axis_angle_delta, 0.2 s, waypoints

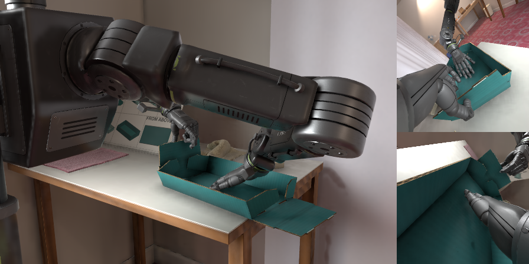R 420 -224 726, 11 2 -99, 26 97 5, 25, tips 46 87 62, 22 120 81, 4 129 85, -15 122 82, -33 103 71. L 475 -29 830, -2 -13 -99, 19 97 -13, 27, tips 13 -13 90, 13 -68 92, 5 -37 63, -8 -34 56, -18 -33 50. Base. Camera -332 -597 1082, 82 53 -20, 54 -84 -1

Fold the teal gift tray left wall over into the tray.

right position: -0.1 -0.3 -0.7; rotation: -0.91 0.42 0.03 2.9; gripper: 1.0; thumb: 0.0 0.0 0.0; index: 0.0 -0.2 0.2; middle: 0.2 -2.0 1.6; ring: 0.0 0.0 0.0; little: 0.0 0.0 0.0
left position: 0.7 2.8 -1.0; rotation: -0.97 0.23 0.00 7.0; gripper: 2.8; thumb: 0.0 0.0 0.0; index: 0.0 0.0 0.0; middle: 0.0 0.0 -0.1; ring: 0.0 0.0 0.0; little: 0.1 0.0 0.0
base: 0.0 0.0 0.0
